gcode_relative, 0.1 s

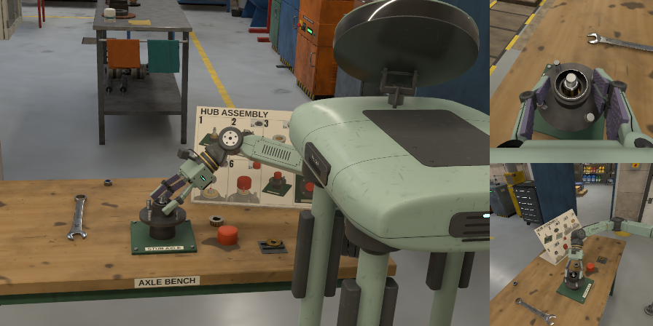R 689 374 104, -19 75 -63, 97 24 0, 67. Base. Camera -934 508 864, 91 -20 -37, -19 -98 5

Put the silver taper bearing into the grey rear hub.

G91 G1 X0.2 Y0.2 Z9.6
